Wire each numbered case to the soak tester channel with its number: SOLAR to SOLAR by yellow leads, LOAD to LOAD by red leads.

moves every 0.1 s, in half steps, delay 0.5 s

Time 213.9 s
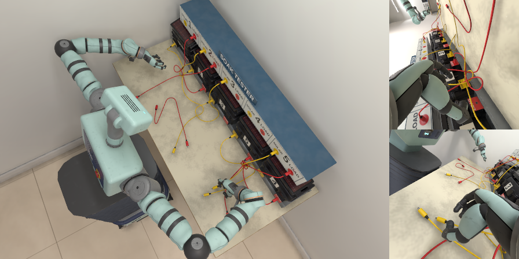C567 R536796296469594489457496590012t514522590i514557592m505537562e506740238 L462791468571557541446508584037t512495595i512427596m505464562e354744449

R498498499500500500500 L498498499
hold
hold
Lt501501502i500498502
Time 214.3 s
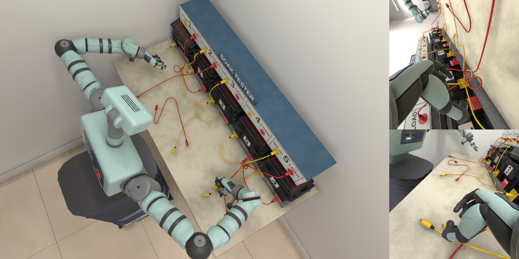C567 R532800298454588486470500595012t514522590i514557592m505537562e507741239 L462792468571557541445508583037t512495595i512427596m505464562e354744449

Lt501506507i500493507
Lt501511509i500487508
Lt501514507i501488506
Li501494502
Lt499506500i500497500
Li500499500
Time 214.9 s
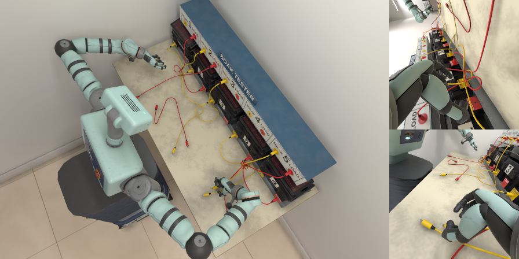C567 R532801298454588486470500596012t514522590i514557592m505537562e507741239 L462792468571557541445508583037t513495595i512426596m505464562e354744449

hold
hold
L510494507t500497501i500503501
L525492513t500491501i500508501
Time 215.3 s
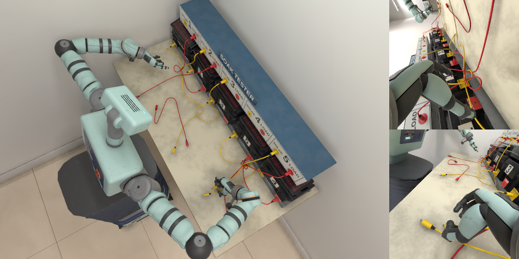C567 R532801298454588486470500596012t514522590i514557592m505537562e507741239 L462792468571557541446508583058t514508604i513412604m505464562e354744449

L538492519t500489501i500511501
L542492523t500488500i500512500
L546492524t500496501i500505501
R498496499 L546494524t501481500i501520500m500500499
L546498524t500496500i500503500m500499500
